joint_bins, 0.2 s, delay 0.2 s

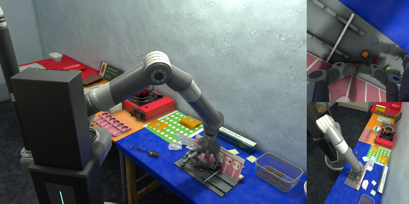R joints 84 51 18 94 -32 46 -150, 255 -542 18, 1 4 -100, 14 99 4, 5, tips 0 -17 157, 30 111 168, 0 12 160, -30 110 168. Torso joints 631. Base. Camera -798 -481 917, 87 17 -46, 18 -98 -1

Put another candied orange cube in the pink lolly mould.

129 125 129 129 128 131 126 0 128 128 128 128 124 130 128 128 128 128 126 129 128 128 128 128
